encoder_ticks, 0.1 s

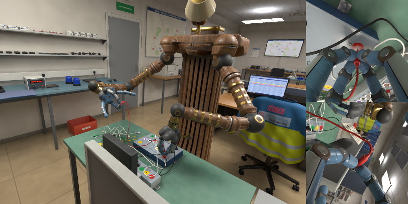R joints 55 48 -70 90 119 -81 -47, 668 -118 335, -12 96 -25, 40 28 88, 4, tips 0 -12 163, 115 0 177, -1 12 163, -116 0 177. L joints 65 50 -101 118 52 -89 -51, 553 166 85, 7 -18 -98, 27 95 -16, 6, tips 0 13 178, 13 0 178, 0 -12 178, -12 1 178. Torso joints 398. Base. Camera 1219 665 661, -70 -65 -30, -69 72 5
2679,2598,1257,3069,3401,1122,1515,4,0,-12,163,115,0,177,-1,12,163,-116,0,177,2789,2614,893,3392,2639,1038,1464,6,0,13,178,13,0,178,0,-12,178,-12,1,178,398,0,0,2048

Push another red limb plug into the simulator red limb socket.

2680,2598,1257,3069,3402,1122,1515,0,0,3,150,115,0,177,0,-11,142,-116,0,177,2787,2614,890,3385,2639,1039,1459,0,0,-9,163,-20,1,153,0,21,153,19,0,154,398,0,0,2048
